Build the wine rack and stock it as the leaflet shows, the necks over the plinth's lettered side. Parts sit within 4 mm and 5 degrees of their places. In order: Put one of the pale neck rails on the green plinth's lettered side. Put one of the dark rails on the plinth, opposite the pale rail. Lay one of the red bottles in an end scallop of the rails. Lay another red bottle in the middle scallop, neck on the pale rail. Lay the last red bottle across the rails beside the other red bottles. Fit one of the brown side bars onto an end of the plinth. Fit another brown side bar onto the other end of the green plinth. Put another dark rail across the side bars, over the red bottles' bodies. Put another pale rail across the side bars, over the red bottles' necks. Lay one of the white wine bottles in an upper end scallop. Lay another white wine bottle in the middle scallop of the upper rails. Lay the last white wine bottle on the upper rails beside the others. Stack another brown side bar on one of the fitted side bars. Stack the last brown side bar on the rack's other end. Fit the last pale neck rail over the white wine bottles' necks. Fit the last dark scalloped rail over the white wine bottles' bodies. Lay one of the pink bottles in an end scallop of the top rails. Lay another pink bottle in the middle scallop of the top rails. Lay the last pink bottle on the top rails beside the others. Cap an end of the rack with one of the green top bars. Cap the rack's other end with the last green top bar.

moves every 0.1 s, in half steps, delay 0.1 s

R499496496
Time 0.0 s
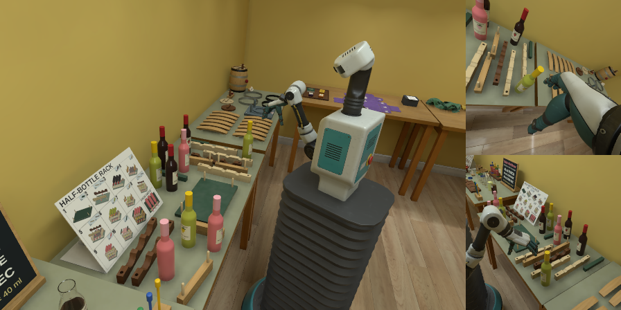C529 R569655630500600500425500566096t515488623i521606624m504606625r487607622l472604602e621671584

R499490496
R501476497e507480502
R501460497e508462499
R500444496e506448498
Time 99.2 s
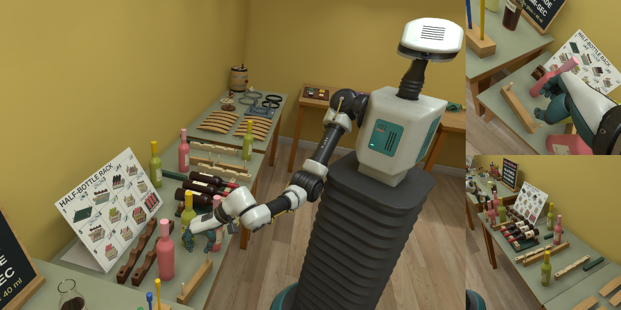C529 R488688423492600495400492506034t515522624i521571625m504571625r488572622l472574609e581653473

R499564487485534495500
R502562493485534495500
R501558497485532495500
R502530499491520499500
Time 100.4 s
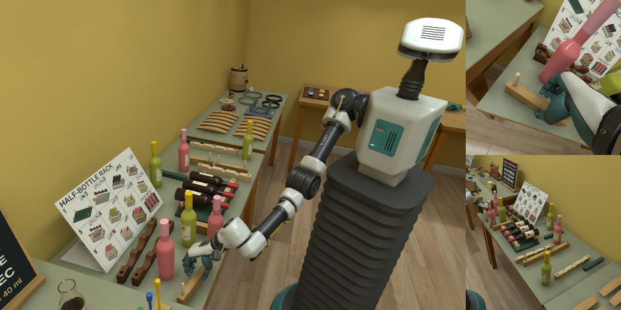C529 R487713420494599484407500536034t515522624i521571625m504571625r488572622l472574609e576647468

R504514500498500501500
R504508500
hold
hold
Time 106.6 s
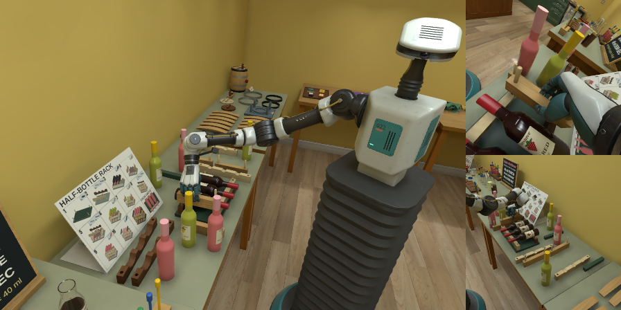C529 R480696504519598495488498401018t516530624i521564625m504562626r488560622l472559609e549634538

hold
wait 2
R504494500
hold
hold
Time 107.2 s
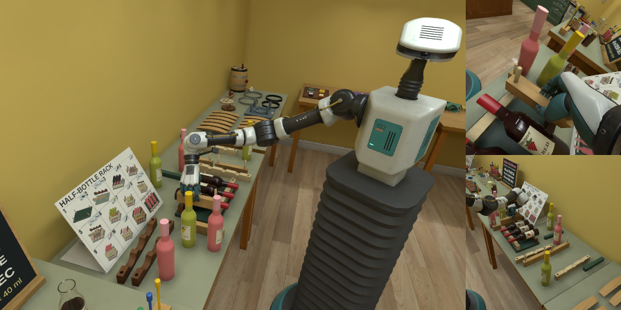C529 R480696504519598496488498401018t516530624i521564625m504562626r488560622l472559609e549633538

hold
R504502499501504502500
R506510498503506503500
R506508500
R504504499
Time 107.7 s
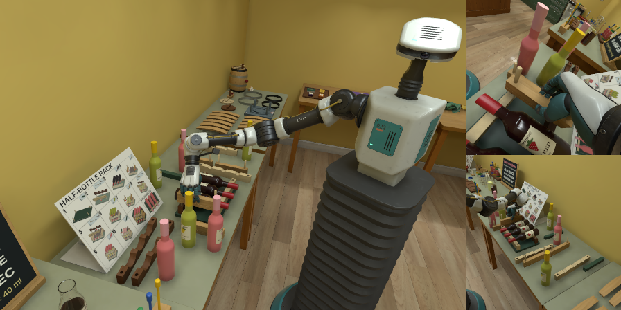C529 R480697504518598496485499401018t516530624i521564625m504562626r488560622l472559609e550634539

R502502499
R504504499
R504504499
R504504499
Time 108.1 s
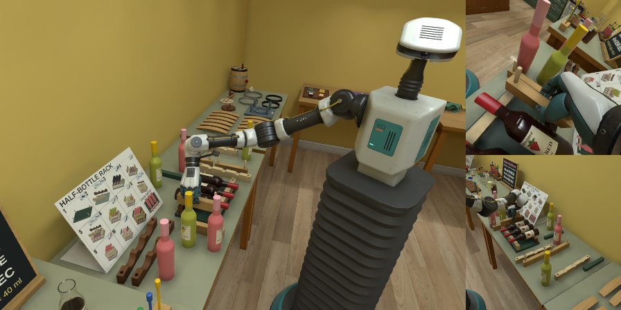C529 R480699504518598497485499401018t516530624i521564625m504562626r488560622l472559609e550635538

hold
hold
hold
hold
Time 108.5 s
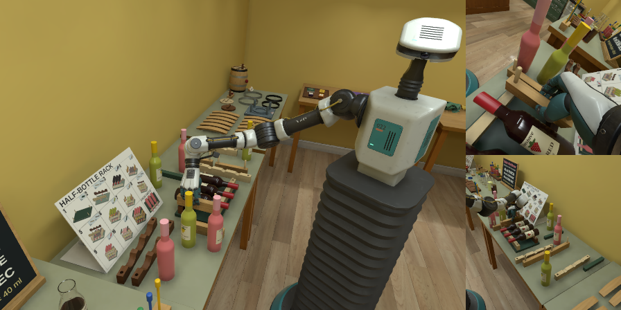C529 R480700504518598496485499401018t516530624i521564625m504562626r488560622l472559609e550635537

R504498500
R504502500
R504504499
R504502499t499519494i500490497m500493497r500498500
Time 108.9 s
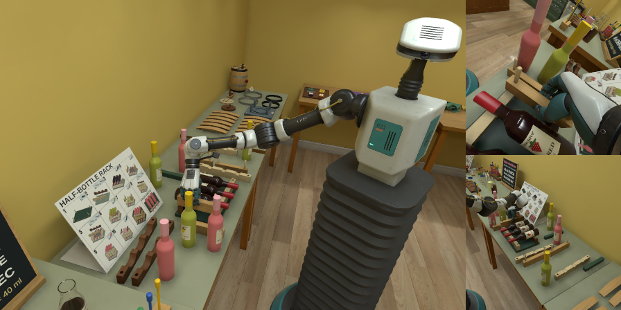C529 R480701504518598496485499401018t516530624i521564625m504562625r488560622l472559609e550635536

Rt499506498i500497499m500498499r500499500
R504498500t500499500i500501500m500501500r500501500l500501500
Rt500497500i500503500m500503500r500503500l500504500
Rt500496500i500505500m500505500r500504499l500506500
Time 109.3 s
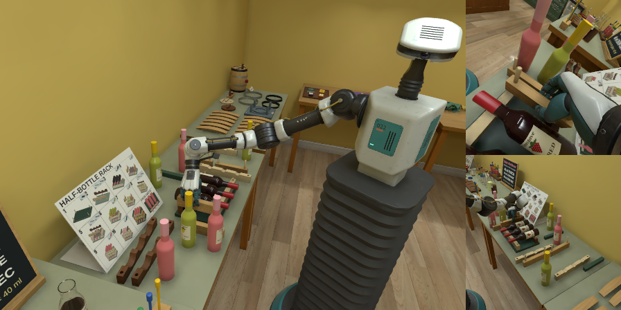C529 R480702504518598496485499401021t516528624i521565625m504563626r488560622l472560609e549635535

Rt499494500i500508500m500509500r500510500l500512500
Rt499496500i500504500m500507500r500509500
Ri500501500m500504500l500507500
R504490499
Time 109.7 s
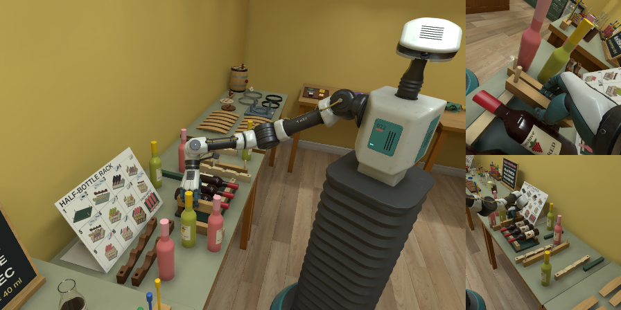C529 R480702504518598497485499401034t515522624i521572625m504571626r488570622l472572609e549635535

R504466500m500499500
R504442500500502500500r500501500l501501500
R503434501503512497500
R500440500504522494500
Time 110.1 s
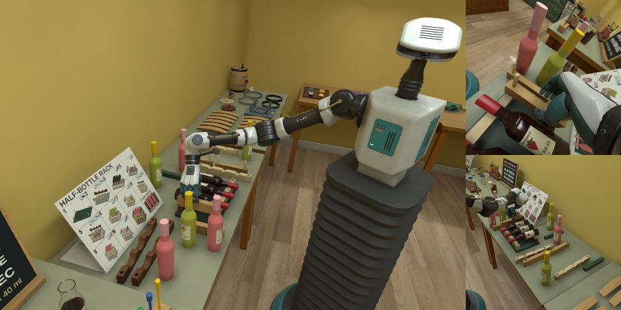C529 R480694504518598497484500401034t515522624i521571625m504571626r488572622l472573609e550634540

R496446501505528492500m500501500
R493452505507532491500
R491458510510536492500
R489462515510538492500
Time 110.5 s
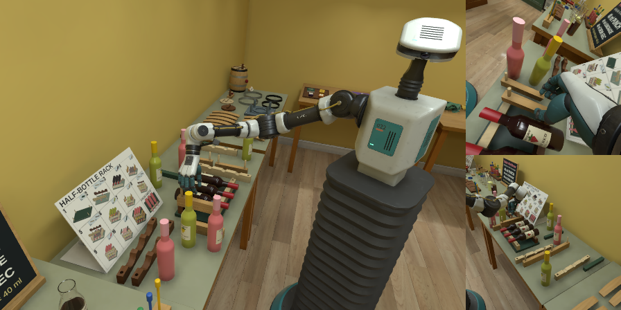C529 R479684505523597497463506407034t515522624i521571625m504571626r488572622l473574609e552630548

R486468518508538493500
R484474521508538493500
R485484523507536495500
R484488525507536495500
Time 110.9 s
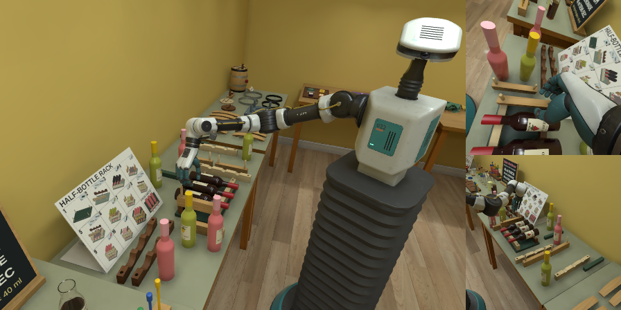C529 R475678510528596496439514422034t515522624i521571625m504572626r488572622l473574609e552626553

R484494525507536495500
R482498526507538495500
R485502527507538497500
R483504528507538497500
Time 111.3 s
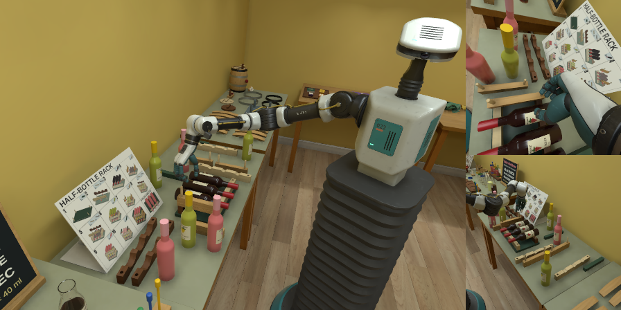C529 R471678515529595493421520442034t515522624i521571625m504572626r488572622l473574609e553625555

R485508527506536498500
R486510525506538498500
R487512527506538498500
R488512524506534498500
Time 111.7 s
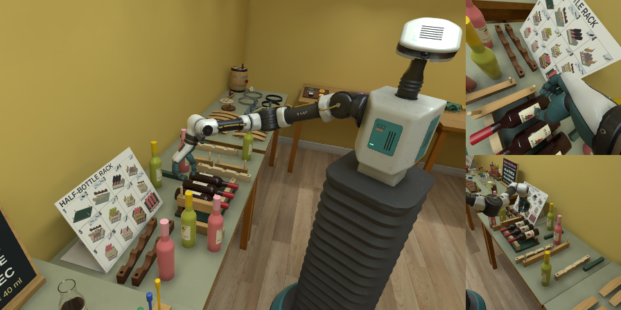C529 R467680521529595489409524467034t515522624i521571625m504572626r488572622l473574609e554625556

R493506516504522500500
hold
hold
hold
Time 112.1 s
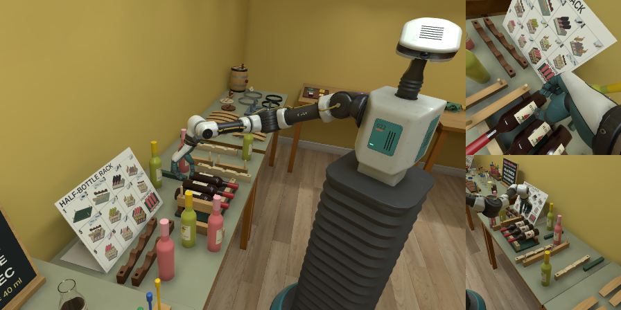C529 R465682524527595487405524480034t515522624i521571625m504572626r488572622l473574609e554627555

hold
hold
R503498497
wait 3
B501501497
B504504488
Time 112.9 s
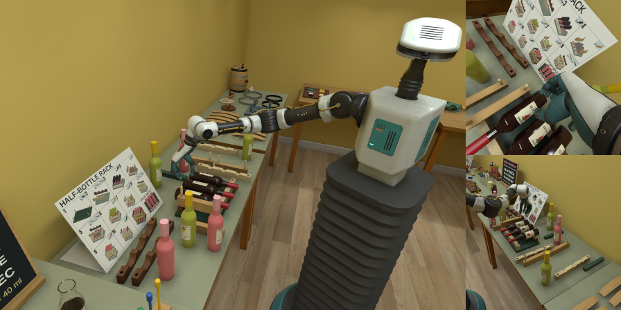C529 R465682523527595487405524479034t515522624i521571625m504572626r488572622l473574609e554627555

B508508475
R503496497500500500500 B512512462
B516515451
B520518442
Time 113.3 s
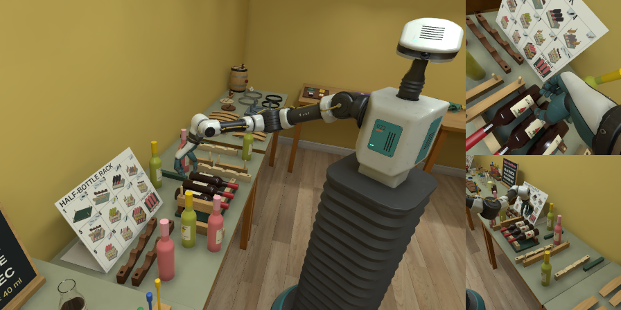C529 R468682532527595485404524486034t515522624i521571625m504572626r488572622l473574609e559627557

B523520433
B525521427
B526522424
B526522424
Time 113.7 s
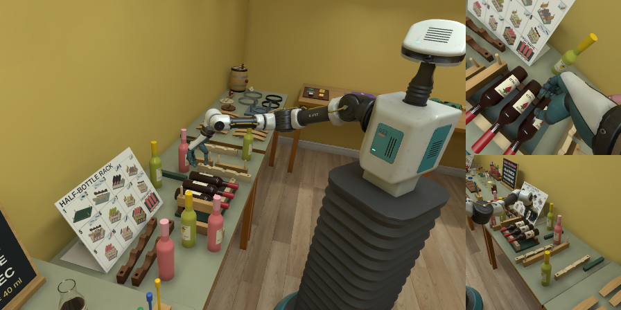C529 R480682553523595480403524504034t515522624i521571625m504572626r488572622l473574609e574627560

B525522424
B523521429
B521519436
B519517444
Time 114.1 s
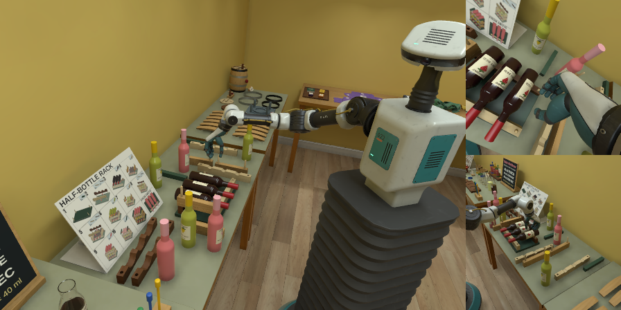C529 R497682574518595475407525526034t515522624i521571625m504572626r488572622l473574609e591627561

B515514455
B511510467
B507506479
R504496499
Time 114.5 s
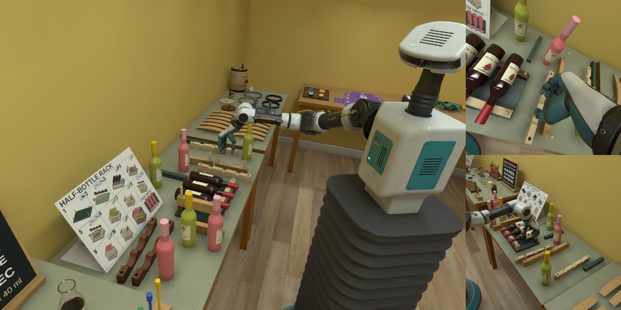C529 R511682585515595473411525539034t515522624i521571625m504572626r488572622l473574609e601627559

hold
hold
hold
hold
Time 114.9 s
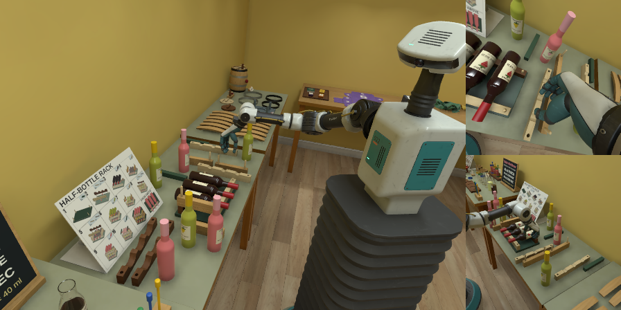C529 R512683586514595473412525540034t515522624i521571625m504572626r488572622l473574609e602627558

hold
hold
hold
R502498499500502500500
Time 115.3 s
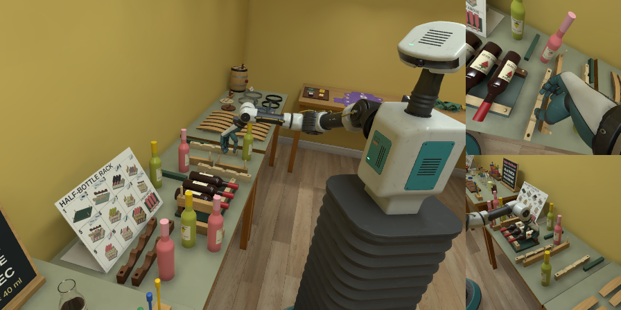C529 R512682586514595473412525540034t515522624i521571625m504572626r488572622l473574609e603627559

R503506507502514499500
R502514516504528499500
R503520520504534499500
R503520520504536499500
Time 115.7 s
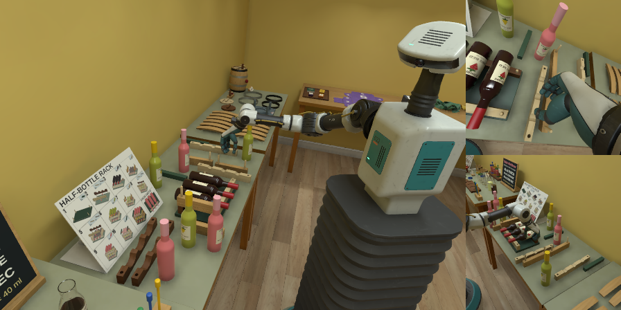C529 R512685589511596473418524552034t515522624i521571625m504572626r488572622l473574609e602629558

R505520519504536499500
R505518519504536499500
R507518519504536499500
R507518519504536500500
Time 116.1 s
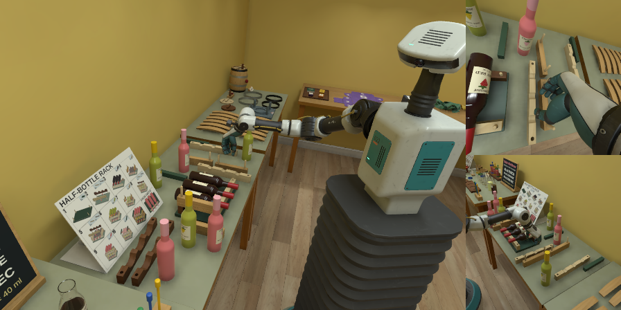C529 R513690594505596472435524572034t515522624i521571625m504572626r488572622l473574609e601633555

R507518519506534500500
R508518516506534500500
R509518513504534500500
R510518515505536502500
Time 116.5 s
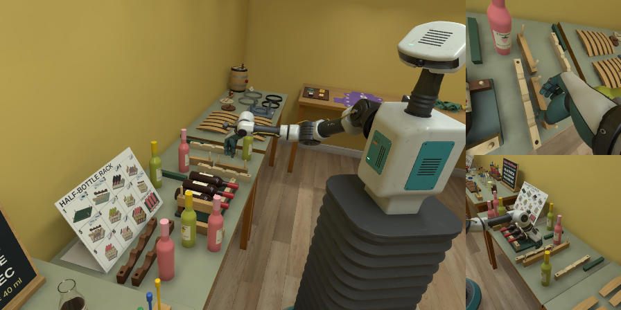C529 R514695598498597475455521587034t515522624i521571625m504572626r488572622l473574609e599636551

R510518515505536502500
R511516513507536502500
R513516512507536502500
R512518510508534503500
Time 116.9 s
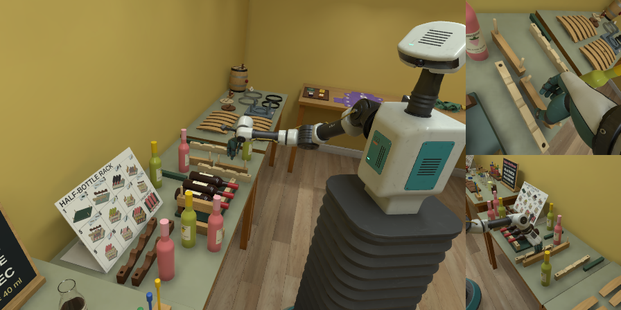C529 R515699602491598481480517596034t515522624i521571625m504572626r488572622l473574609e597640548

R512518508506534504500
R509516507506534504500
R508514503506536504500
R506514500506532504500
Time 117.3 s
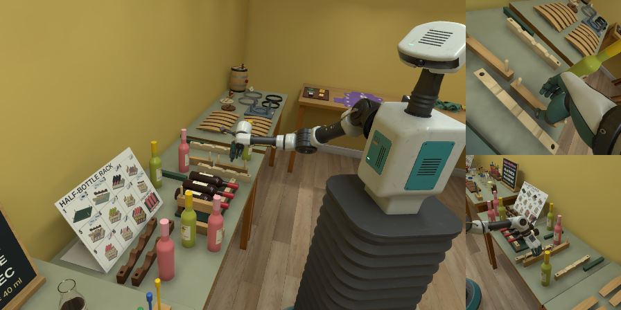C529 R517703604484598488504513599034t515522624i521571625m504572626r488572622l473574609e595642544

R506506498505520502500
R503500497503508501500
hold
hold
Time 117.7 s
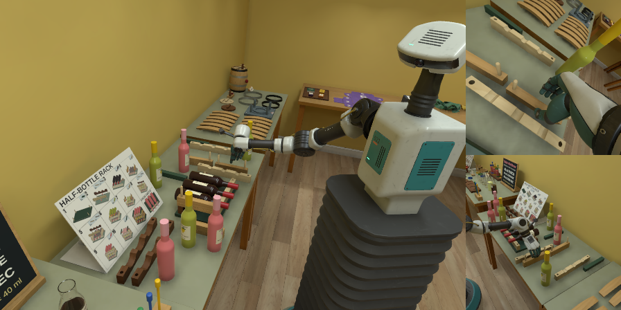C529 R517705605481598493517511598034t515522624i521571625m504572626r488572622l473574609e592644541

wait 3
R504494500
hold
hold
R501496497
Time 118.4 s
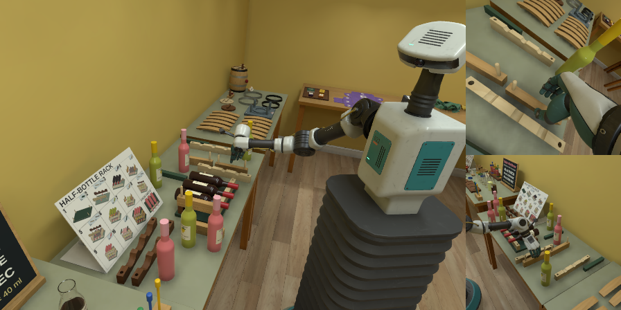C529 R518705605481598493517511598034t515522624i521571625m504572626r488572622l473574609e592644541

hold
R500508496
R500530496
R500542494
R502538493
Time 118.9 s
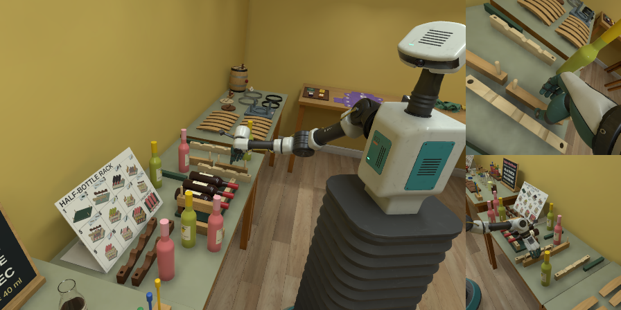C529 R517708605481598493517511598034t515522624i521571625m504572626r488572622l473574609e590644539

R503526497502500499500
R504518499
R504510499
R503502497
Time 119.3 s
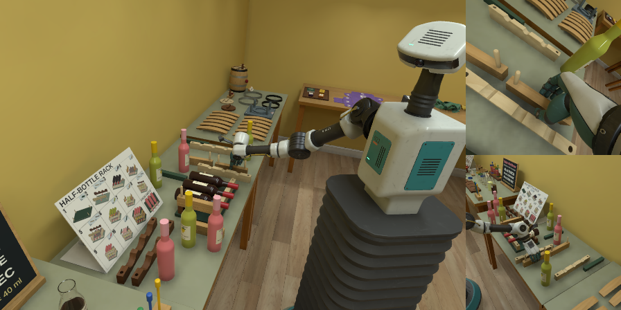C529 R517716605482598493517510598034t515522624i521571625m504572626r488572622l473574609e586644535

hold
hold
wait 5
Rt500504500i500496500m500494499r500495500l500495500
hold
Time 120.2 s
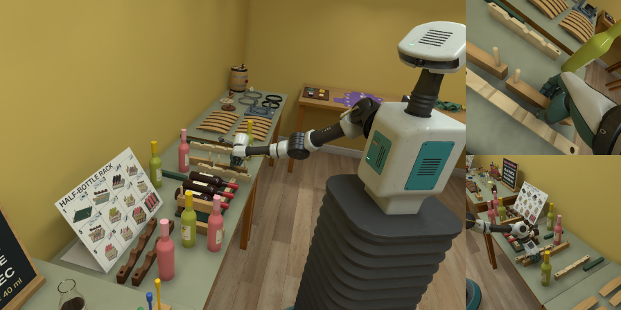C529 R517717605481598493517510598034t515522624i521571625m504572626r488572622l473573609e585644535

Rt500504500i500496500m500495500r500495500l500495500
Rt500503500i500496500m500496500r500495500l500495500
Rt500503500i500496500m500496500r500495500l500495500
R502494495t500503500i500501500m500495500r500495500l500495500
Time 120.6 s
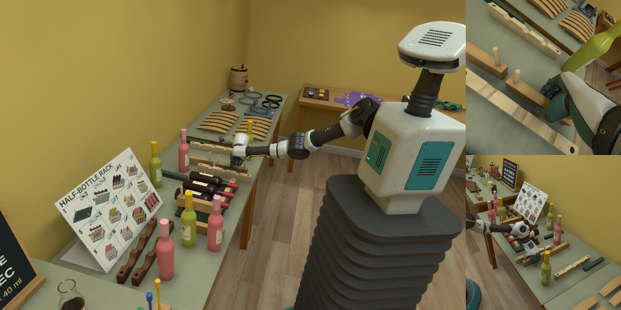C529 R517717605481598493517510598023t515527624i521566625m504565625r488565622l473567609e585644535

Rt500499500m500495500r500494500l500495500
Rt500505499i500496499m500499499r500497500l500497500
Rt501516496i500490498m500497498
Rt502526491i500486496m501496497r500497499
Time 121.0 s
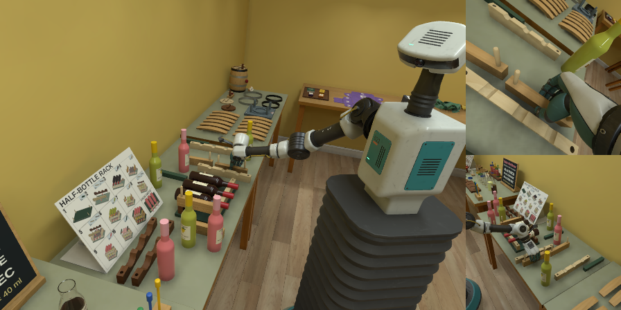C529 R517717604481598493517510598022t515527624i521565625m504563625r488560622l472561609e585644535

Rt502526491i499487496m501494498r500495498
Rt502526491i499485496m501493498l500499500
R504494499t502525491i499485495m500492497
R504490499
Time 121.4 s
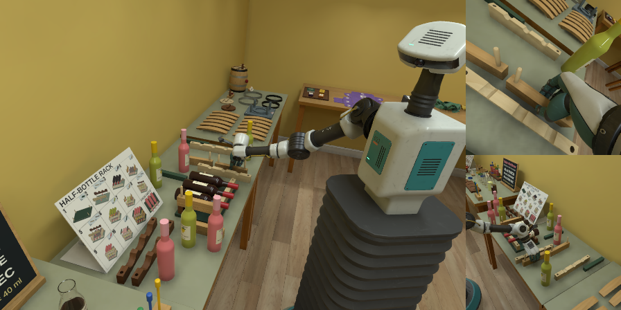C529 R517717604481598493517510598019t516530624i521564625m504562625r487560622l472561609e585644535

R503482497m500493497
R503472497
R501464497
R504456499
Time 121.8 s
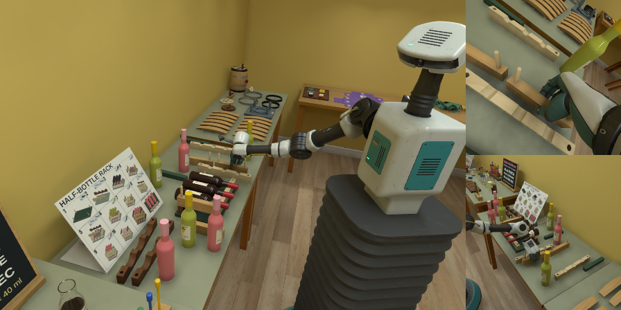C529 R517713604481598493517510598019t516530624i520564625m504562625r487559622l472560609e588645536

R503456497
R503462497
R501472497
hold
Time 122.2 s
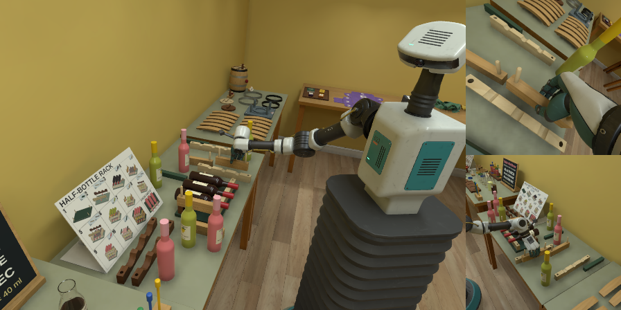C529 R518706604481598493517510598018t516530624i520564625m504562625r487559622l472560609e592645540

Rt500525491r501496499
hold
hold
hold
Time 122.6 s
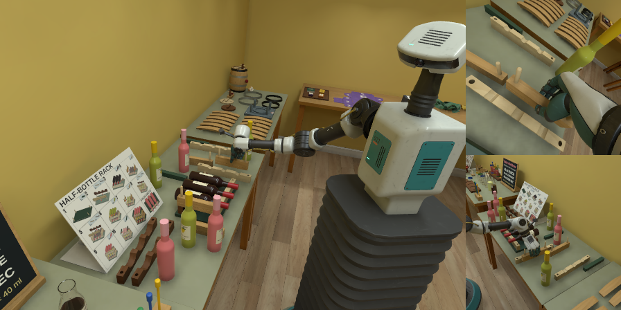C529 R517705604481598493517510598019t516530624i520564625m504562625r487560622l472560609e592644541

R483468466502500499500
R463444433506500498500
R452442409506500500500
R453458400504498500500
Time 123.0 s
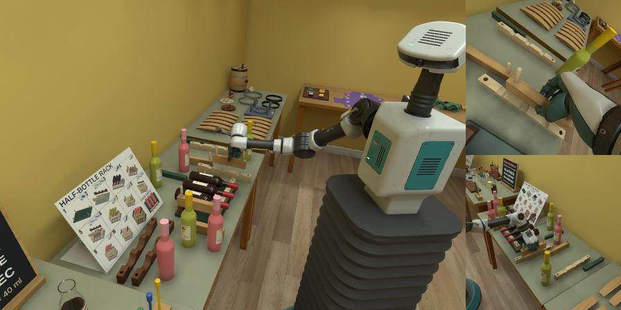C529 R513699596482598496517507598019t516530624i520564625m504562625r487560622l472560609e592645539

R455468399503498501500
R461476404503498501500
R467494414503496501500
R479512433503496501500
